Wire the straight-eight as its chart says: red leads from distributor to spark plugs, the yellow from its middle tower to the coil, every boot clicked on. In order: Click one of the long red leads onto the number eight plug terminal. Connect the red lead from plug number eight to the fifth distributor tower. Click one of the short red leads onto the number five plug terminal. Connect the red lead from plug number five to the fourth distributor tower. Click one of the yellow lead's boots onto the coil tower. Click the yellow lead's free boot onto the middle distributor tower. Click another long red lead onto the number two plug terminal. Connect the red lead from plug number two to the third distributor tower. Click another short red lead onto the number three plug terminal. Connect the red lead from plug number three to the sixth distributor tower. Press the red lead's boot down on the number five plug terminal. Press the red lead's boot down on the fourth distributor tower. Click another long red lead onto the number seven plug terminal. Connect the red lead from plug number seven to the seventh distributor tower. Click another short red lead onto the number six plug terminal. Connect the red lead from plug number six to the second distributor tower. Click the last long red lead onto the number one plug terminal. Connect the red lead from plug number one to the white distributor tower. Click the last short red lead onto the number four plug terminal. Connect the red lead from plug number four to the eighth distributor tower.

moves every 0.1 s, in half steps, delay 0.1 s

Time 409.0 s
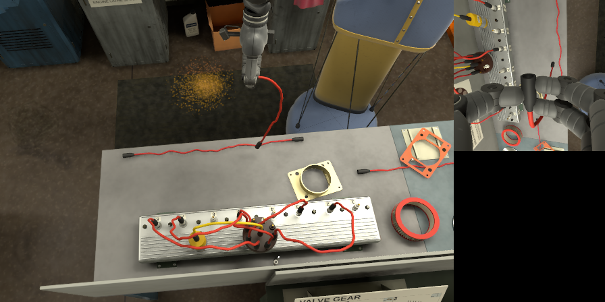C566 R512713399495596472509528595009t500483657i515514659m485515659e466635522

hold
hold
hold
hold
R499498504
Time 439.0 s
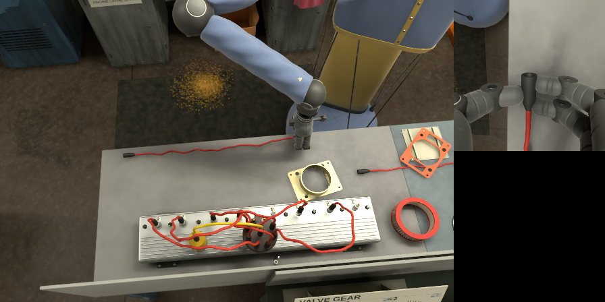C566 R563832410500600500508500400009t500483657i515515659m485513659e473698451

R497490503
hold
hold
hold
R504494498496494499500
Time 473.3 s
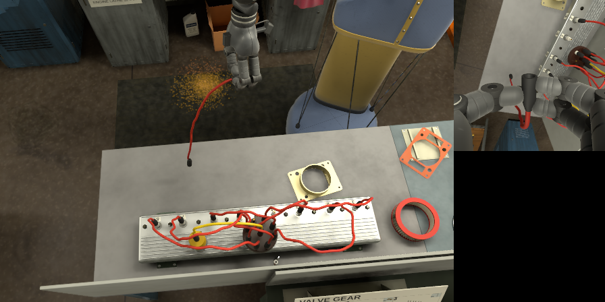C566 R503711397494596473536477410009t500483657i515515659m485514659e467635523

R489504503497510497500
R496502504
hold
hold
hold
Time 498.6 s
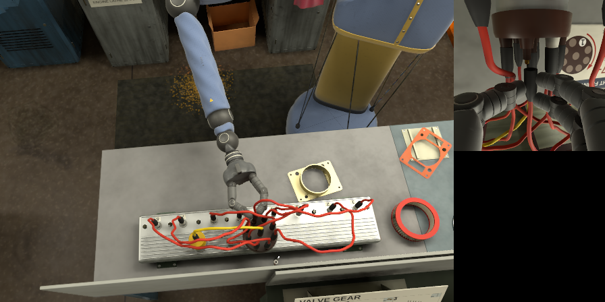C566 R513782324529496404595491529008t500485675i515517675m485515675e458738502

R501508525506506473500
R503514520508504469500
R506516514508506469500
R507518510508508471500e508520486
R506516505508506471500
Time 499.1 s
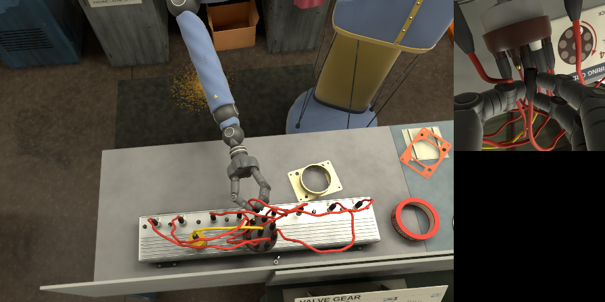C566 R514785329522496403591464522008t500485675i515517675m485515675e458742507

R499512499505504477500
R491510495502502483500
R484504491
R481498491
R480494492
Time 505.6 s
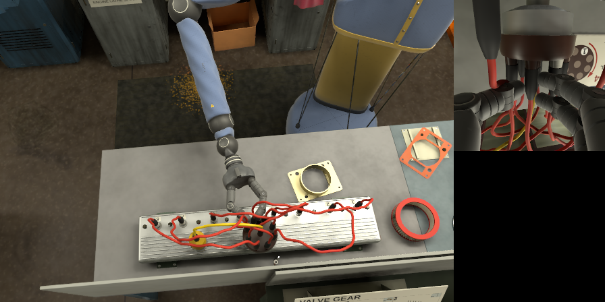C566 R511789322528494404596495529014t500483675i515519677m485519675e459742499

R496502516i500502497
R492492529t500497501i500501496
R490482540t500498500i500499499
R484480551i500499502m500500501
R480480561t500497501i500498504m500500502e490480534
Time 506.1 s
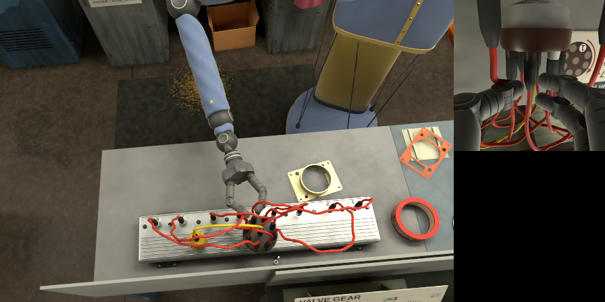C566 R511786327528495404596495528016t500481675i515520673m485519675e458740504

R477482580i500498504e489476547
R474484591e488474563
R473488593m500499501
R475488584
R482490563
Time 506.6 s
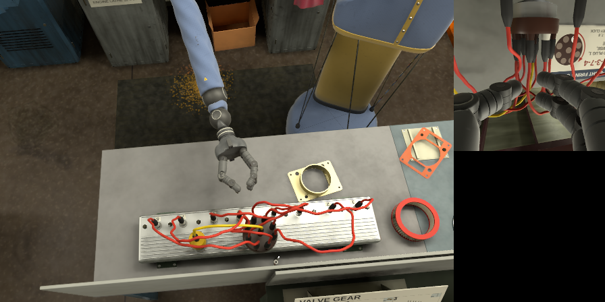C566 R504782348527495404596494528017t500479676i515519678m485519677e454731524

R487496540
R493500519
R496500507
hold
hold
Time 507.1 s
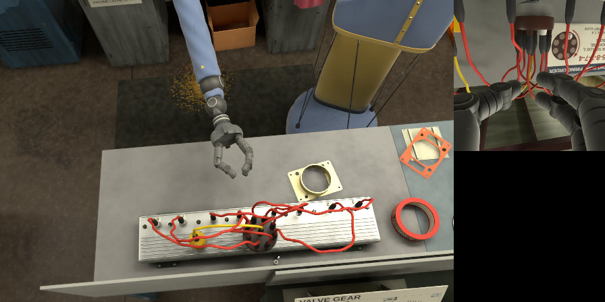C566 R502780358528494404596494528017t500479676i515518678m485518678e453728532

hold
hold
hold
hold
hold
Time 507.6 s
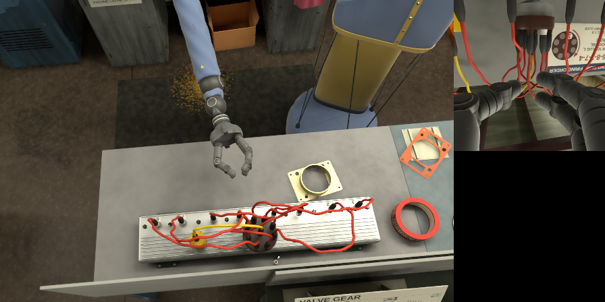C566 R501780358528494404596494528017t500479676i515518678m485518678e453728533

hold
hold
hold
hold
hold
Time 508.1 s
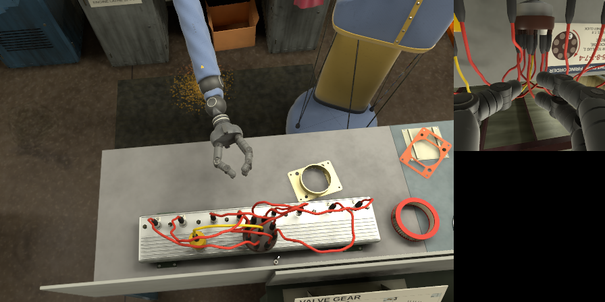C566 R501780358528494404596494528017t500479676i515518678m485518678e453728533

done
